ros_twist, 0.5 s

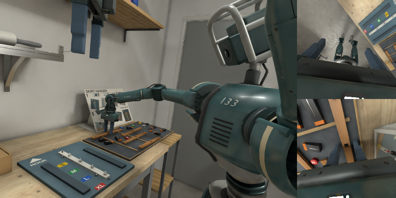R 485 -585 35, 0 0 -100, 80 -60 0, 37. L 467 112 454, 0 0 -100, 0 -100 0, 110. Base. Camera 375 473 425, -11 -98 -15, -99 9 13

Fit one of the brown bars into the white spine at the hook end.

right_twist: {linear: {x: 0.000, y: 0.000, z: -0.011}, angular: {x: 0.00, y: 0.00, z: 0.00}}
right_gripper: {position: 0.012}
left_twist: {linear: {x: 0.000, y: 0.000, z: 0.000}, angular: {x: 0.00, y: 0.00, z: 0.00}}
left_gripper: {position: 0.110}
cmd_vel: {linear: {x: 0.000, y: 0.000}, angular: {z: 0.000}}
